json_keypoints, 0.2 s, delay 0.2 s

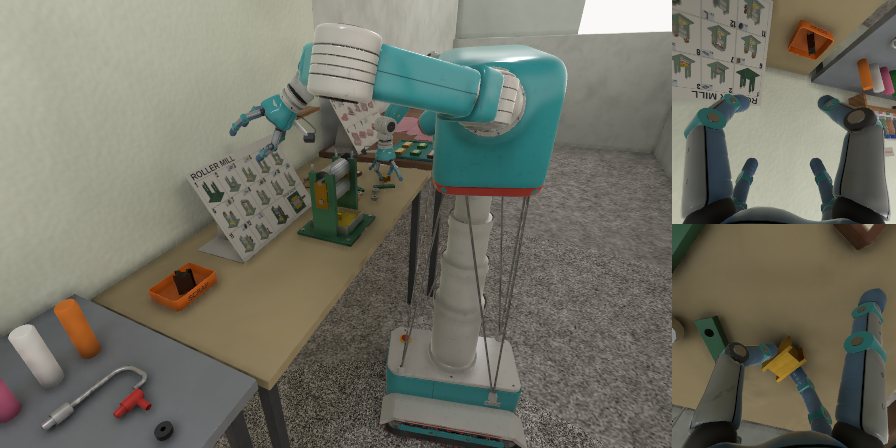R 304 -438 23, 0 1 -100, -65 -76 -1, 25, tips 0 -20 123, 92 0 112, 0 19 123, -95 0 109. L 545 237 382, 77 10 -63, -53 66 -54, 96, tips 0 55 123, 55 0 123, 0 -55 123, -55 0 123. Base. Camera 152 1015 619, 22 -84 -49, -97 -22 -6
{"right": {"points": [303.5, -438.8, 143.0, 318.6, -420.5, 23.2, 289.5, -454.7, 22.8], "thumb": [0.0, -19.5, 122.7], "index": [92.3, 0.0, 112.0], "middle": [0.0, 18.8, 122.6], "ring": [-95.1, 0.0, 109.3]}, "left": {"points": [453.0, 225.3, 457.3, 514.7, 275.2, 350.2, 575.9, 199.0, 413.1], "thumb": [0.0, 54.7, 123.3], "index": [55.1, 0.0, 123.0], "middle": [0.0, -55.0, 123.5], "ring": [-54.7, 0.0, 123.3]}, "base": [0.0, 0.0, 0.000]}

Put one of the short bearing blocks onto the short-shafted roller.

{"right": {"points": [303.5, -438.8, 143.1, 312.7, -427.4, 23.2, 295.3, -447.8, 22.9], "thumb": [0.0, -12.6, 119.2], "index": [93.2, 0.0, 111.0], "middle": [0.0, 8.3, 117.9], "ring": [-91.6, 0.0, 111.9]}, "left": {"points": [453.0, 225.4, 457.3, 514.6, 275.4, 350.1, 576.0, 199.0, 413.1], "thumb": [0.0, 55.4, 123.3], "index": [55.4, 0.0, 123.1], "ring": [-55.8, 0.0, 123.1]}}
